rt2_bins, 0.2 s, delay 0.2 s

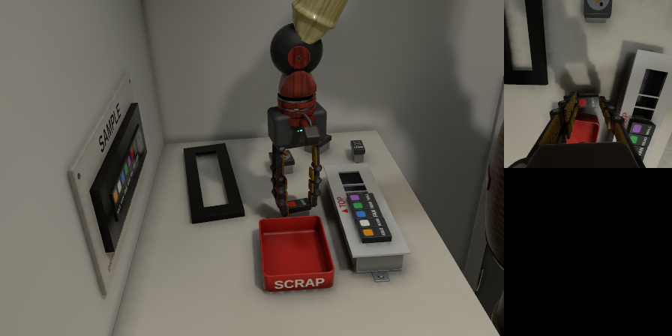R 531 226 45, 0 1 -100, -81 -59 0, 46. Camera 301 942 544, 35 -79 -50, -92 -38 -5

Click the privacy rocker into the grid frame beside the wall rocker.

0 128 129 135 128 128 128 193
